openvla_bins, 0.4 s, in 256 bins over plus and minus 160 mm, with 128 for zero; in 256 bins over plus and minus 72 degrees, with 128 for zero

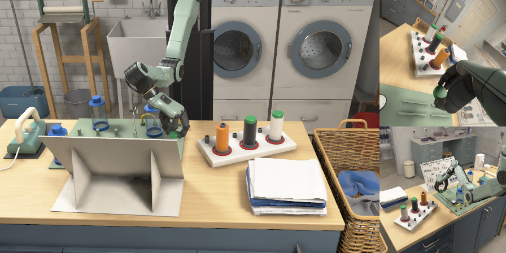R -58 20 1456, 6 87 49, 91 14 -38, 34, tips 20 30 148, 31 83 150, 8 83 149, -14 51 67. Camera 1725, -2 -86 -51

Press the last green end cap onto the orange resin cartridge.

180 104 108 125 154 138 43 128 128 128 128 128 128 128 128 128 128 128 128
